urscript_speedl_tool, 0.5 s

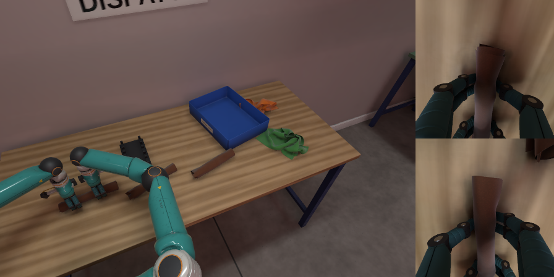R -458 960 600, 1 100 0, 53 0 -85, 27, tips 0 -23 146, 12 21 147, -12 21 147. L -545 960 546, 1 100 -1, -53 1 85, 23, tips 0 22 144, 12 -17 147, -12 -20 147. Base. Camera 977, 1 72 69, 100 -1 0

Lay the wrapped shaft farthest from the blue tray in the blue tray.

speedl(in_tool([0.000, 0.000, -0.028, 0.00, 0.00, 0.00]), a=5) # right
rq_move(231) # right
set_thumb([0.000, 0.000, 0.000]) # right
set_index([0.000, 0.000, 0.000]) # right
set_middle([0.000, 0.000, 0.000]) # right
speedl(in_tool([0.000, 0.000, -0.027, 0.00, 0.00, 0.00]), a=5) # left
rq_move(238) # left
set_thumb([0.000, 0.000, 0.000]) # left
set_index([0.000, 0.000, 0.000]) # left
set_middle([0.000, 0.000, 0.000]) # left
set_base([0.000, 0.000, 0.000])
